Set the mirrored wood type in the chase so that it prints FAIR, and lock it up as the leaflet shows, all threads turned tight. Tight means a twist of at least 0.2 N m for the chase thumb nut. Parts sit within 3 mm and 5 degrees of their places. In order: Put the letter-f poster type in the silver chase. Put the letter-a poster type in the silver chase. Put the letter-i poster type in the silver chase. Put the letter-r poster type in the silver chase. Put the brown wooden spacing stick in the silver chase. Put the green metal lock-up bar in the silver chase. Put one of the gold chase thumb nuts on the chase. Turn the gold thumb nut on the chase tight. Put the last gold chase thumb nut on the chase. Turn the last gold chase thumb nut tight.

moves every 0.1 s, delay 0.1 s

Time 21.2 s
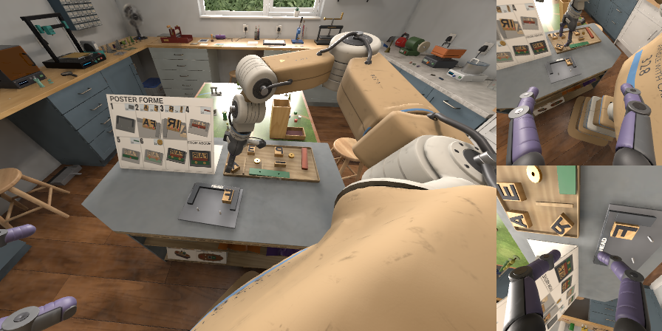C547 R485605358475594522488519403059t500462646i500537647e553526349 L443551261549563560584484448126t500575646i500426647e374530185 E458547

R507504554497501504500
R507511554495500510500
R507517555493500514500
R507520552492500515500
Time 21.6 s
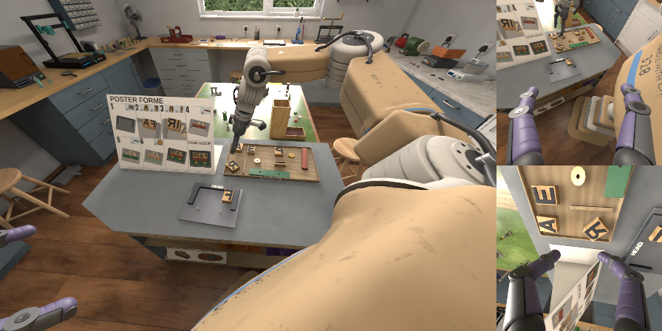C547 R488607381472594517487514402059t500462646i500537647e556528349 L443551261549563560584484448126t500575646i500426647e374530185 E458547

R506521544494500513500
R504522536496501510500
R503520523498501506500
R502517513500500504500
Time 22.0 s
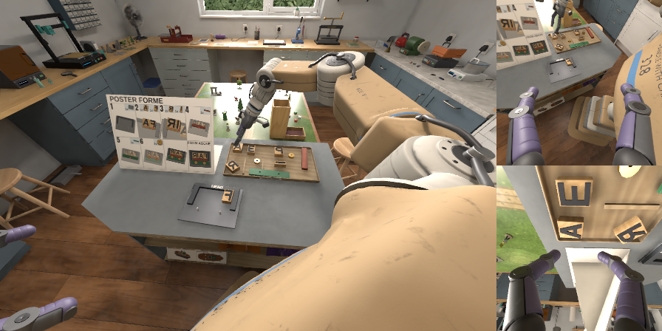C547 R489616400455589507485501401059t500462646i500537647e552537350 L443551261549563560584485448126t500575646i500426647e373530185 E458547

R501510505501500502500
hold
hold
hold
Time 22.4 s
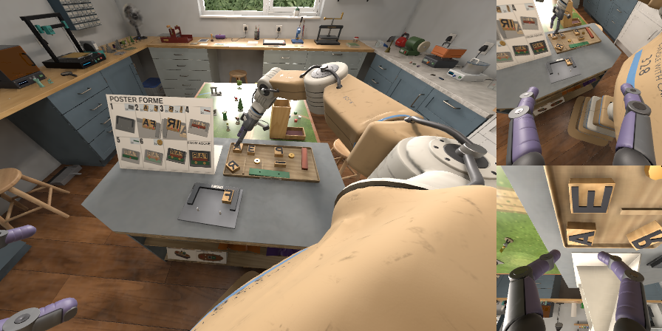C547 R490621404452588507485500401059t500462646i500537647e548542350 L443551261549563560584484448126t500575646i500426647e373530185 E458547

hold
hold
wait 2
R501503496
R501507496
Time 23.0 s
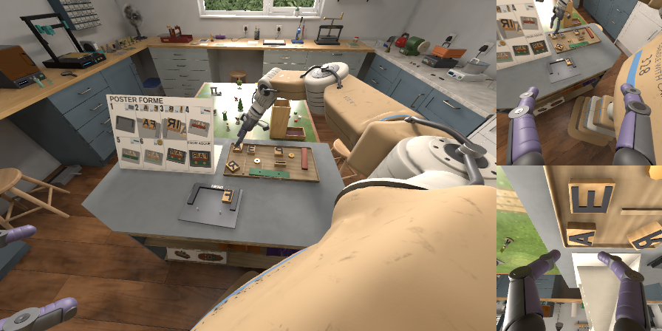C547 R490621404452588507485500401059t500462646i500537647e548542350 L443551261549563560584484448126t500575646i500426647e373530185 E458547

R501509497
R500508497
R500508497
R501508498
